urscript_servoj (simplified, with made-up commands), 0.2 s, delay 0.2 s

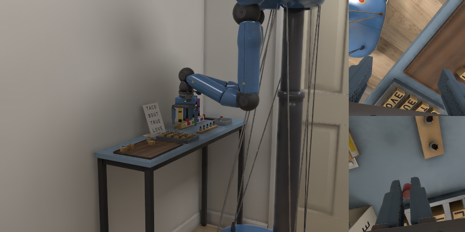R joints 0 -2 107 0 -107 -67, 417 -215 91, -2 -1 -100, -92 39 2, 14. L joints -19 -9 121 0 -110 -61, 364 118 131, 5 -1 -100, 98 17 4, 94. Torso joints 765. Base. Camera -67 2035 531, 24 -95 -18, -97 -24 0
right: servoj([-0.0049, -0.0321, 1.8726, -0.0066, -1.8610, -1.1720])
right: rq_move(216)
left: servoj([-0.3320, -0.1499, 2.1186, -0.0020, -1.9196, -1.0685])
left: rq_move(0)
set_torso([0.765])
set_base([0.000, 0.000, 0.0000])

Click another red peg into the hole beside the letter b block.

right: servoj([-0.2262, 0.0558, 1.7153, 0.0021, -1.7713, -1.0500])
right: rq_move(255)
left: servoj([-0.3330, -0.1503, 2.1194, -0.0018, -1.9197, -1.0675])
set_base([0.000, 0.000, 0.0001])
